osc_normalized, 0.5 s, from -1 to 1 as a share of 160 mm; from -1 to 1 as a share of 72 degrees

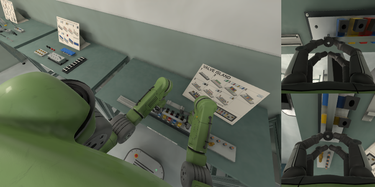R 457 -128 97, 2 -10 -99, 99 15 0, 23, tips 18 -19 147, 18 20 146, -18 9 143, -18 -7 143. L 436 114 97, -11 0 -99, -5 -100 0, 22, tips 19 20 147, 18 -19 147, -18 -9 143, -18 8 143. Base. Camera 94 37 783, 49 30 -82, 52 -86 0

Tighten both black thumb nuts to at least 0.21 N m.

[-0.042, 0.000, 0.006, 0.005, 0.003, -0.324, 0.87, 0.003, 0.008, -0.003, 0.000, -0.001, -0.003, 0.000, -0.011, -0.001, 0.000, 0.015, -0.003, 0.002, 0.006, 0.003, -0.002, 0.001, -0.073, 0.89, 0.000, 0.000, 0.000, 0.000, 0.000, 0.000, 0.000, 0.007, 0.000, 0.000, -0.007, 0.000, 0.000, 0.000, 0.000]
